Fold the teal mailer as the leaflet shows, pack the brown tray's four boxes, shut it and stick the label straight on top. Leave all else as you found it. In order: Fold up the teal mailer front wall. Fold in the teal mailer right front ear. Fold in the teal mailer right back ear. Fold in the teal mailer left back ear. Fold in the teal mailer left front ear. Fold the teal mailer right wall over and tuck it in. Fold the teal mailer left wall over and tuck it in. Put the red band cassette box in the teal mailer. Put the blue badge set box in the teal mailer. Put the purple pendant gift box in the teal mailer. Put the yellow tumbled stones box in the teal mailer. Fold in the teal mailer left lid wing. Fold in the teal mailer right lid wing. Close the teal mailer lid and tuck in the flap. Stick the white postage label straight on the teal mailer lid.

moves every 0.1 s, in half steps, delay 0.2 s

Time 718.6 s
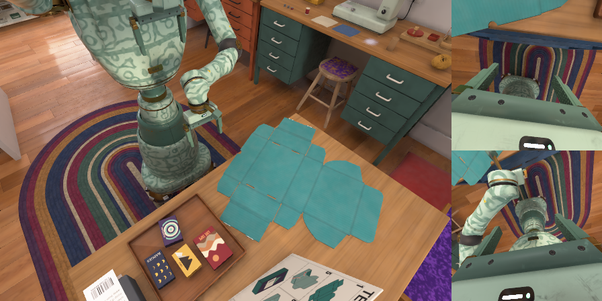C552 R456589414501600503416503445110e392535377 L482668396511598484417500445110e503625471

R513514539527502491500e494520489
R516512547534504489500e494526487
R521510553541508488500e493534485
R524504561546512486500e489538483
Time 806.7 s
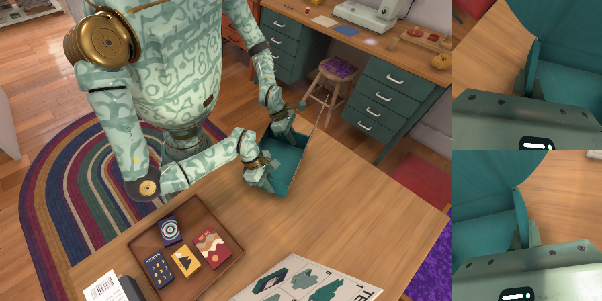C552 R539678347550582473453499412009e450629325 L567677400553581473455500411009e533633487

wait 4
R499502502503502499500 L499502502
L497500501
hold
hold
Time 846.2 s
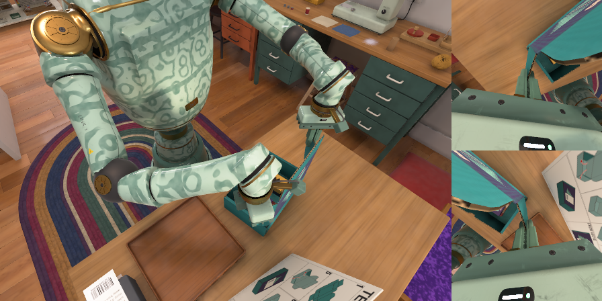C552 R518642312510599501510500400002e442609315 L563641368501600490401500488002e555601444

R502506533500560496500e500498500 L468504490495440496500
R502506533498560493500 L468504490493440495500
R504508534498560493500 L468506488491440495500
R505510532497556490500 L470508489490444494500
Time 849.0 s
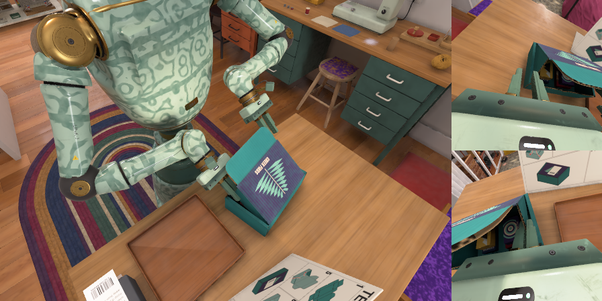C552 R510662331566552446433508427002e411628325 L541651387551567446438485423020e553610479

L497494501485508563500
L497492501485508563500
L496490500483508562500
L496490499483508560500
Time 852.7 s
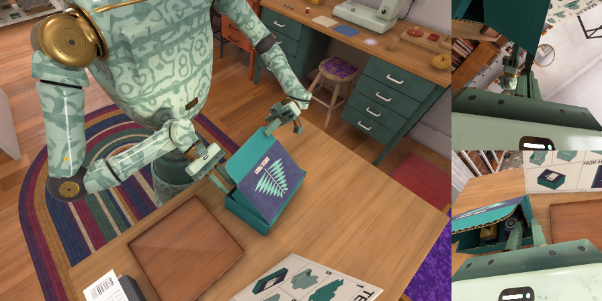C552 R501653335566554448437501422020e405626323 L530637374438500422545418464002e538626484

R473494441524496516500e466432442
R500496444539490517500
R526492448549486519500 L497508501491500490500e489508500
R543490450556484517500 L494516504475500471500e470524499
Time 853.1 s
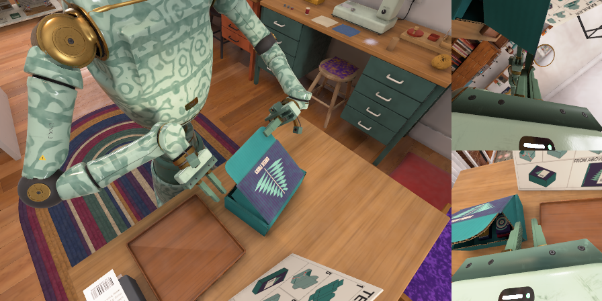C552 R496652325561568460440507420020e399613313 L529637374438500422545418464002e538626484

R550486453560484517500 L493524506461500455500e465528497
R555486457560482517500 L493528506457500449500e468524494
R570488480560482517500 L497528503457500449500e471520491
R589500515559484518500 L497528501457500449500e473520487
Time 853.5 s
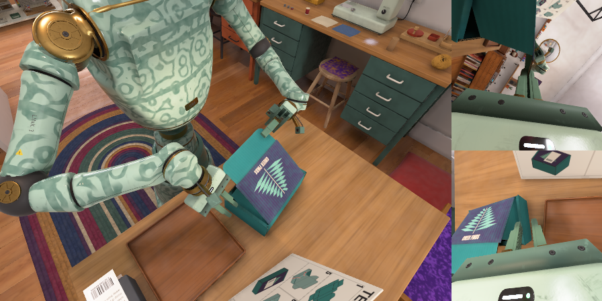C552 R506649315553585499447532422020e406601304 L528641376438500422520403484002e531631483

R597508543553484518500 L501528498456500447500
R594514555546486515500 L503526497456500447500
R572520547532492512500 L504526495457500449500
R539530528517496506500 L507526494457500449500
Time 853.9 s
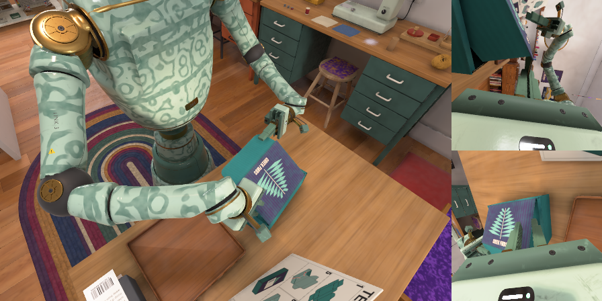C552 R525650321539584538449554433020e432602307 L528647375438500422482403514002e525635480

R511528511 L507524492457500449500
R499518502 L511522489457500449500
L513520488457500449500
L514518486457500449500
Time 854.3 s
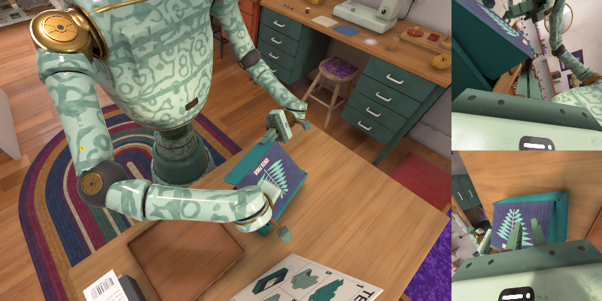C552 R530655325536582545449557436020e439604311 L530651374437500422449424541002e521638474

L511514489466498461500
L507508494482498480500
L501504498
R500502500502500501500
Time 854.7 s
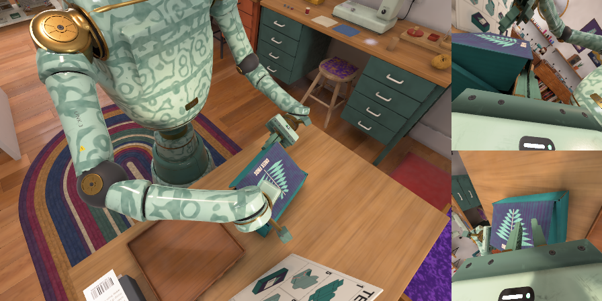C552 R530655325536582544449557436020e439604311 L532654372438500422432451554002e520639468

hold
R500502500500500500500
hold
hold
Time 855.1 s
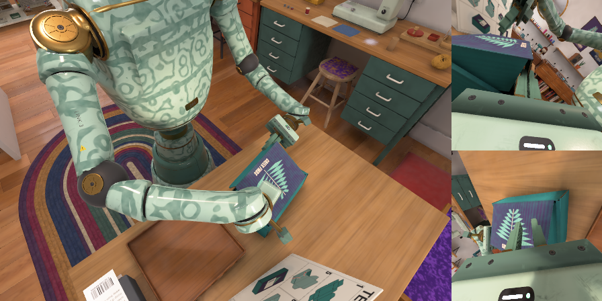C552 R530655325536582545449557436020e439604311 L532654372438500422432451554002e520639469

L497492503516500519511
L493482506532500540500
L491478507539500549500
L491480507541500550500
L493480508541500550500
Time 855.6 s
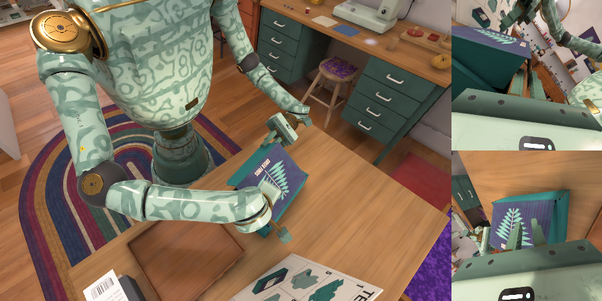C552 R530655325536582545449557436020e439604311 L531651373438500422443432546013e522638472

L492480510540500547500
L497482514536500541500
L507484520528500534500
L522488532520500525500
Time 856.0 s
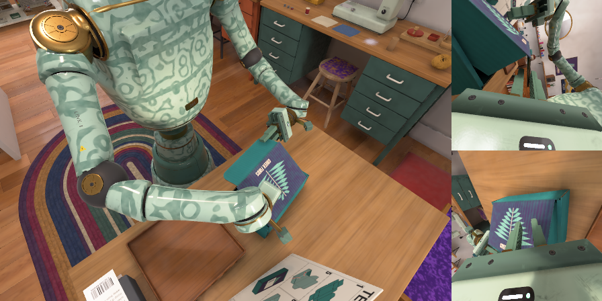C552 R530655325536582545449557436020e439604311 L529646375438500422473406522013e525635479

L531490537515502516500
L520488527511508494500
L505486508510514469500
L492484493508520452500
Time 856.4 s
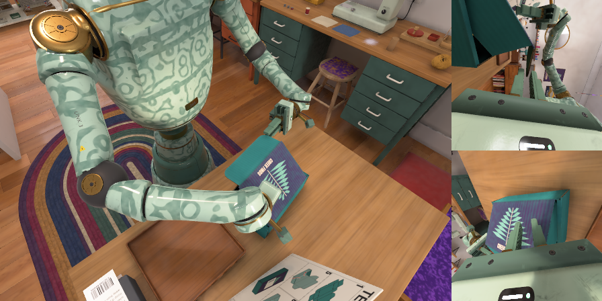C552 R530655325536582545449557436020e439604311 L534643381437502422488401507013e531631484

L487484489506522445500
L488484487508524441500
L490484488508524441500
L490482486508524441500
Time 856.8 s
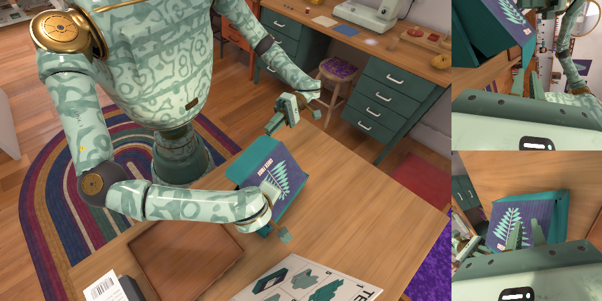C552 R530655325536582545449557436020e439604311 L532640380432530433456411505013e540624482

L490482486508524441500
L491480484506524440500
L492482482506526440500
L490484477508524439500e530460432
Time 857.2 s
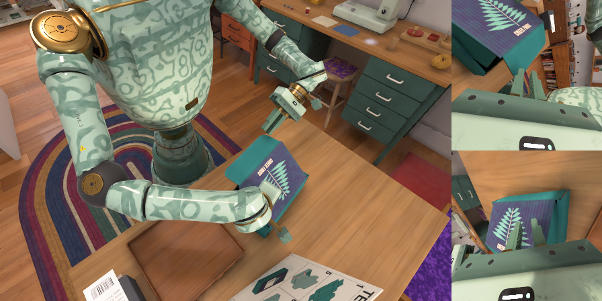C552 R530655325536582545449557436020e439604311 L530636377442562447423437511013e549617474

L488488470508524441500
L483492461508524441500
L479494454508524441500
L479494449508524441500
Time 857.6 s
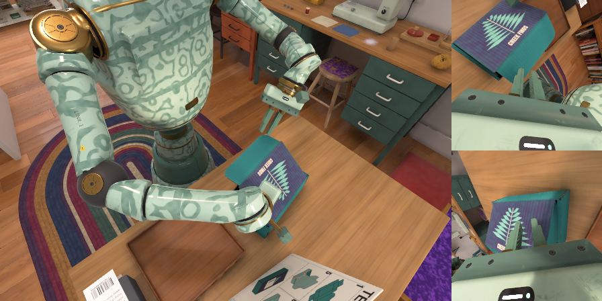C552 R530655325536582545449557436020e439604311 L528633371466585460406474524013e554609459

L478496446508524441500
L478496445506522440500
L477494442506524440500
L477494442508524441500e458456398
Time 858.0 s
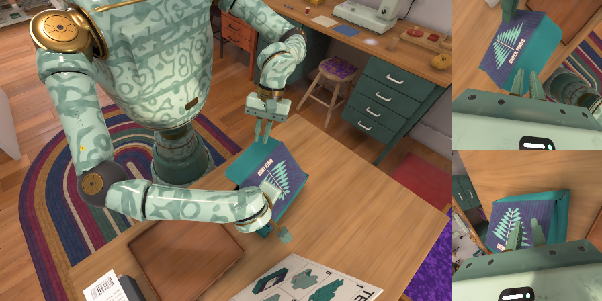C552 R530655325536582545449557436020e439604311 L524631360500595469409513540013e552600437

L478492446507522443500
L485494466504514463500
hold
hold
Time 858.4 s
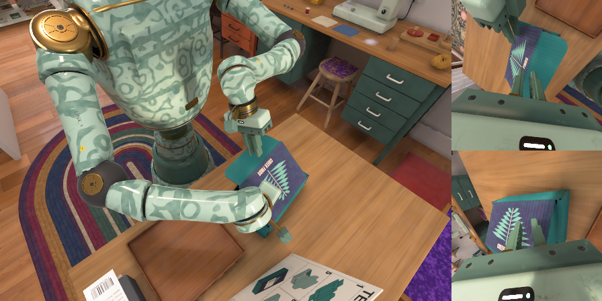C552 R530655325536582545449557436020e439604311 L519629348534590472429544555013e544594419

hold
L499520504499502502540
L498534506500504500540
L498538506500502500540
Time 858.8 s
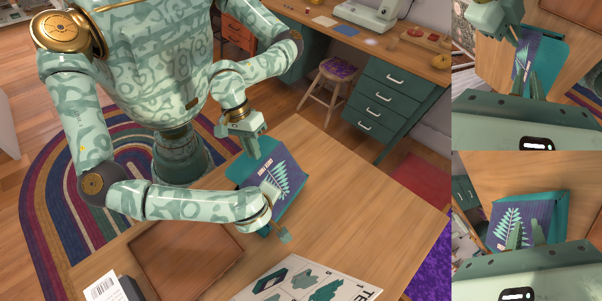C552 R530655325536582545449557436020e439604311 L519630348536589471431546556015e544594420

L499536504500502500536
L499536502
R503504497 L500536500
R525516473500502500500 L500526500
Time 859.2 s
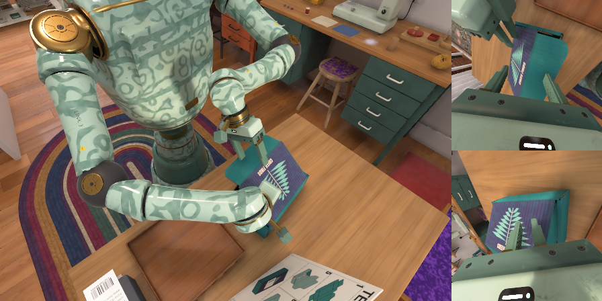C552 R530655325536582545449557436020e439604311 L519637348535589471432545557090e543599422

R547530450 L500516500
R550536448500502500500 L500512500
R537538460498504499500 L503516499
R516550480 L506528496
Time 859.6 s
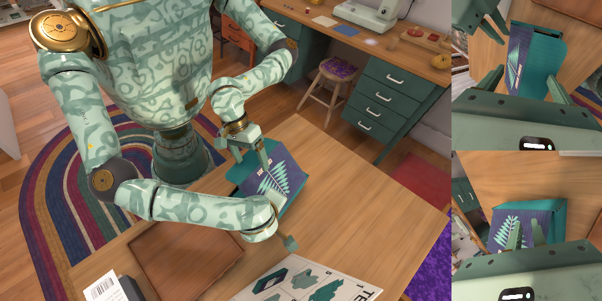C552 R536659319536582545448558437020e450603316 L519641348535589471432545557090e542601422

R502560494 L509542493501500503500
R494556504 L513548488506500507500
R493540508 L520546482510500512500
R493522506 L523542479513500516500
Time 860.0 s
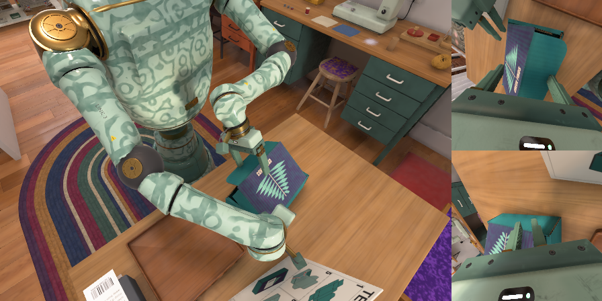C552 R539669316536582545448558437020e456605322 L521648347533590472431543558090e541604423

L522536481513500516500
R497510503 L516524487509500510500
hold
R497508501 L503504499498500499500
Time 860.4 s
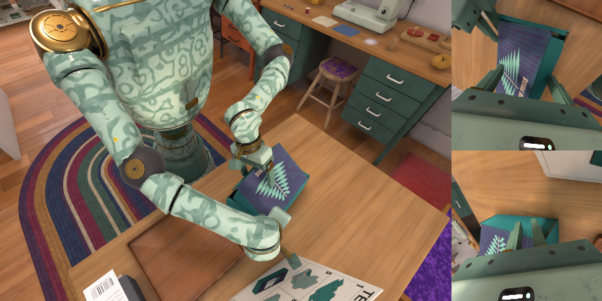C552 R538672316537582544448557437019e456607322 L525655344522596481426529561090e539604421

hold
L503504499
L501516498
L501530498500500500500
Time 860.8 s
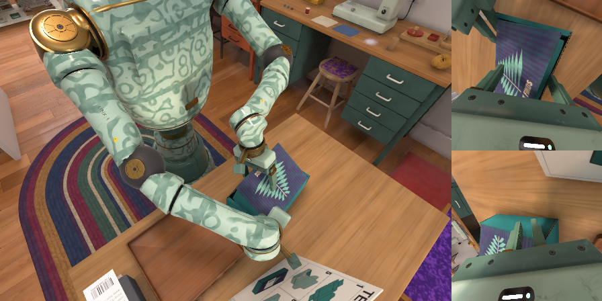C552 R538672316537582544448557437019e456607322 L525656343521596482426528561090e539605421

L498536499506500507500
L498532499514500514500
L497526503518500520500
L493522506519500522500
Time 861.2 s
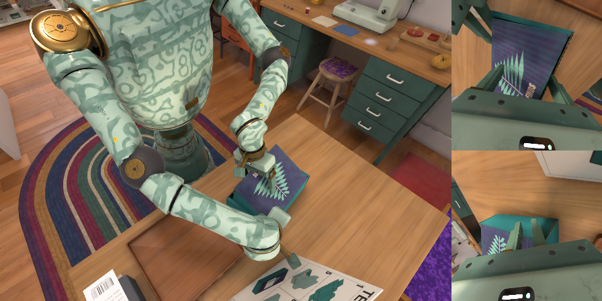C552 R538672316537582544448557437019e455607322 L525661343518597485425523562090e536606420

L496520505515500516500
hold
hold
hold
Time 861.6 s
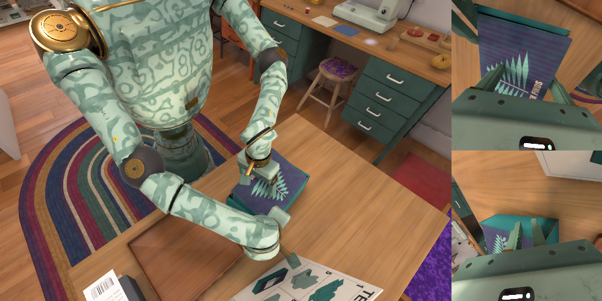C552 R538672316537582544448557437019e455607322 L524663344507600494424509564091e534605417

L495510507502500505520
L489510511504502506500
L493514508
R496500494 L494518504
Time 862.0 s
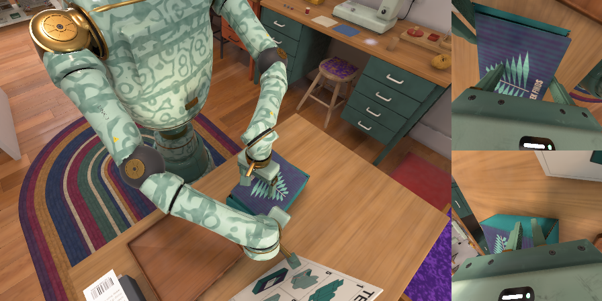C552 R538672316537582544448557437019e455607322 L524664345505600495424507564110e535606418

R483474472498500499500 L497524503
R465442446492498499500 L497522503
R440426439479490498500 L497518501
R420424450467482496500 L497504503
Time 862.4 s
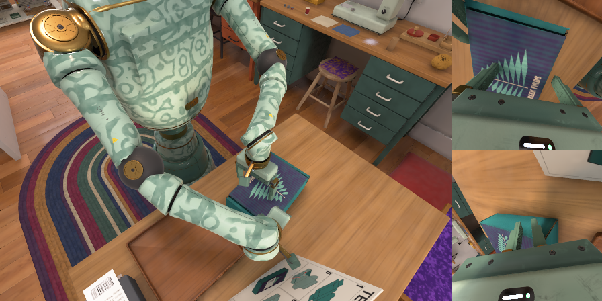C552 R536669313537583543447556436020e450605317 L523666345504600495424506565110e534607418

R405428457458476497500 L497470503
R399432457455476496500 L499432502
R394456464449474493500 L500406500
R389482471445474494500 L498408499
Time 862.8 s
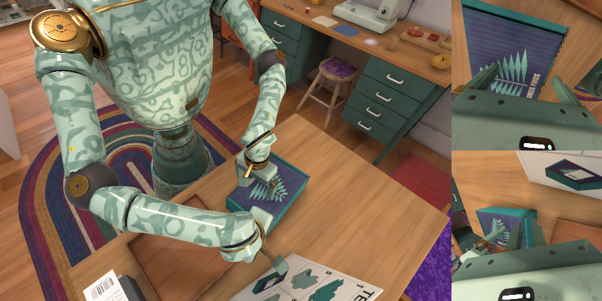C552 R519653302535590525458539418020e426599304 L523662345504600496424506565110e536604418

R390500475445476494500 L500442500502500501500
R391506478445476494500 L500480500
R392508480445476494500
R393506478443476491500
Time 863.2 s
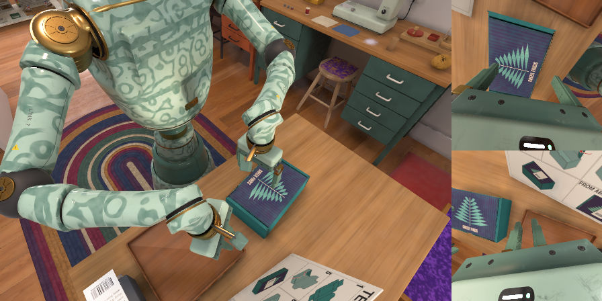C552 R496648294539592494476504403020e400594302 L523647345504600496424505565110e539598417

R395504479443476491500
R396504480445476492500
R402504482447478493500
R406502483449480493500
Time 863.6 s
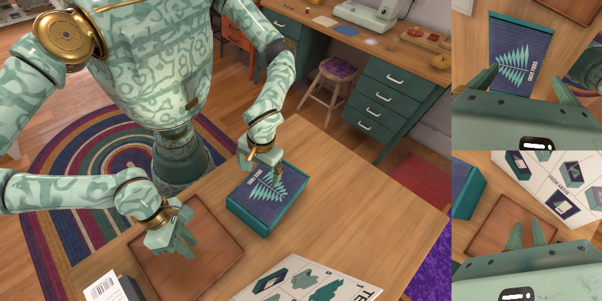C552 R474649289548581466492465407020e377582307 L523647345504600497424505565110e539598417

R410502485449480493500
R410502485451478494500
R406502483449478493500
R400500481445478492500
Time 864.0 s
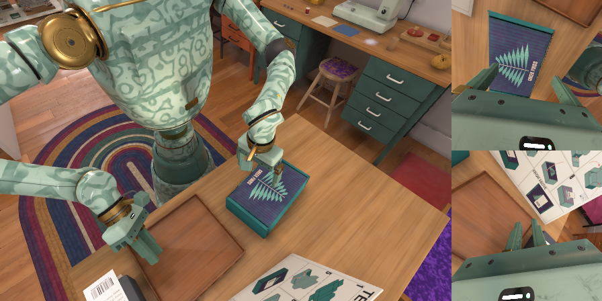C552 R454649286558562447502434425020e366568311 L523647345504600497424505565110e539598417

R398498482443478491500
R397498484442478491500
R397498484442476491500
R396498486440476490500
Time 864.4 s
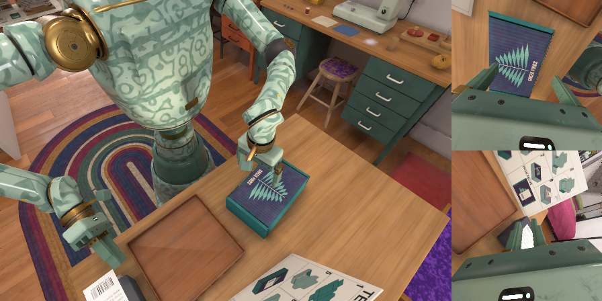C552 R433648282571536439508411456020e364565313 L523647345504600497424505565110e539598417

R416498491450480491500
R458500497
R490500498491498496500
hold
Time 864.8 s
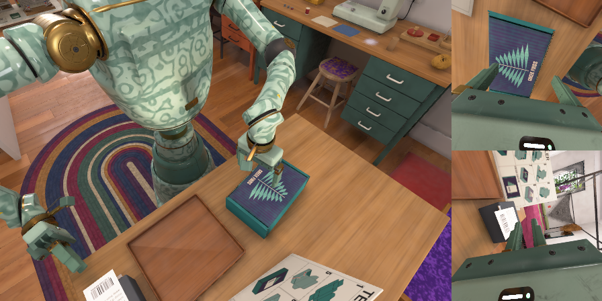C552 R414648280582510444507401491020e364572313 L523647345504600497424505565110e539598417

hold
hold
R499536497497500501510
R498570499
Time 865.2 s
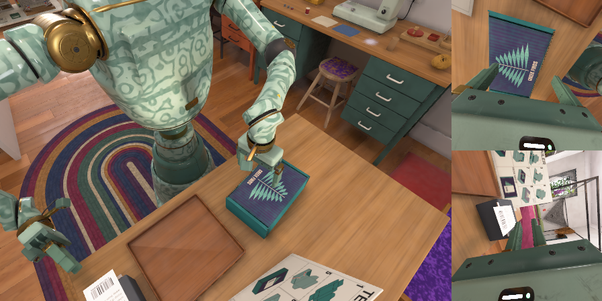C552 R414648280582508444505400493020e364572313 L523647345504600497424505565110e539598417

R501584498 L500502500
R505574493500502500500
R516550487
R527524480
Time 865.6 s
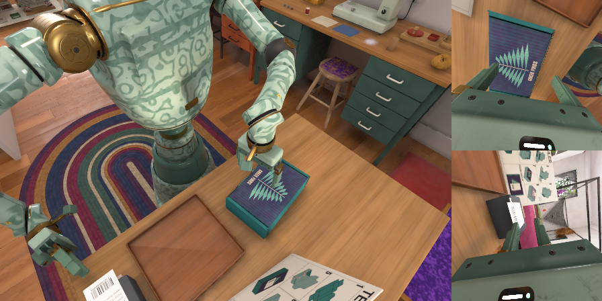C552 R414661280583508444505400494030e367587314 L523647345504600497424505565110e539598417

R533510476e513496488
R532506478
R520504486
hold
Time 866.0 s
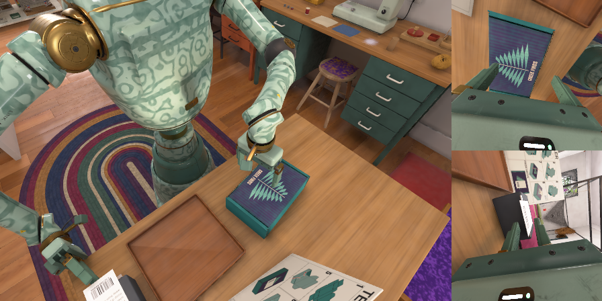C552 R420665275582508443505400494030e370591313 L523647345504600497424505565110e539598417

R500502500
hold
R500502500500500500470
hold
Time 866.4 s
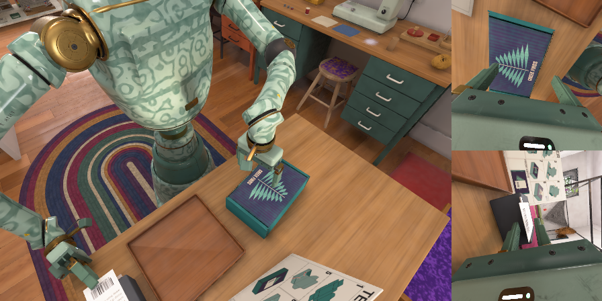C552 R421665274582508443506400494030e370591313 L523647345504600497424505565110e539598417

hold
hold
hold
hold
